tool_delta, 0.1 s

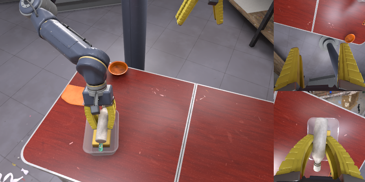R -119 667 364, 5 93 -36, -100 6 2, 33. L 218 425 642, 0 100 0, -100 0 -5, 110. Camera 778, 0 79 61, 100 0 0

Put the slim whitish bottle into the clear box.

R505511505496507492491 L500500500
